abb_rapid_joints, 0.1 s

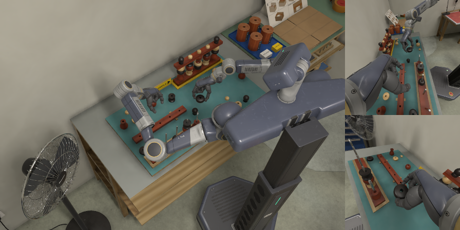R joints 17 67 -91 79 82 -44 15, 459 114 189, -31 26 -91, 65 76 0, 29, tips 15 16 124, 15 76 125, 6 45 63, -10 43 56, -22 41 51. L joints 77 76 -68 72 114 -104 -45, 402 381 330, -33 -24 -91, -57 82 -1, 32, tips 15 -14 125, 15 -79 126, 6 -44 74, -10 -40 66, -22 -39 60. Torso joints 687. Base. Camera -514 718 1650, 52 -24 -82, -40 -92 1
T_ROB_R: MoveAbsJ [17.4,67.3,-90.9,79.4,82.2,-44.0,15.2], vmax, fine, tool0;
T_ROB_R: g_MoveTo 29.0;
T_ROB_R: Set_thumb [14.7,16.5,123.9];
T_ROB_R: Set_index [15.0,75.6,125.1];
T_ROB_R: Set_middle [6.2,45.4,62.8];
T_ROB_R: Set_ring [-9.9,43.0,55.7];
T_ROB_R: Set_little [-21.8,41.5,50.9];
T_ROB_L: MoveAbsJ [76.8,75.7,-67.8,72.1,113.9,-103.9,-45.4], vmax, fine, tool0;
T_ROB_L: g_MoveTo 32.0;
T_ROB_L: Set_thumb [14.9,-14.4,124.5];
T_ROB_L: Set_index [15.1,-79.1,125.8];
T_ROB_L: Set_middle [6.3,-43.6,74.4];
T_ROB_L: Set_ring [-10.2,-40.0,65.8];
T_ROB_L: Set_little [-21.8,-38.6,60.0];
Set_torso [686.7];
Set_base [0.0,0.0,0.0];

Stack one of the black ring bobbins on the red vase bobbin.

T_ROB_R: MoveAbsJ [13.8,69.5,-88.7,82.9,84.0,-47.8,15.0], vmax, fine, tool0;
T_ROB_R: g_MoveTo 14.0;
T_ROB_R: Set_thumb [15.3,29.1,122.0];
T_ROB_R: Set_index [16.3,62.6,123.1];
T_ROB_R: Set_middle [6.3,45.4,62.6];
T_ROB_R: Set_ring [-10.0,43.3,55.6];
T_ROB_R: Set_little [-21.4,41.5,50.9];
T_ROB_L: g_MoveTo 31.5;
T_ROB_L: Set_thumb [15.0,-14.3,124.5];
T_ROB_L: Set_index [15.2,-79.3,125.8];
T_ROB_L: Set_middle [6.3,-43.6,74.5];
T_ROB_L: Set_ring [-10.3,-39.9,65.4];
T_ROB_L: Set_little [-21.5,-38.6,60.1];
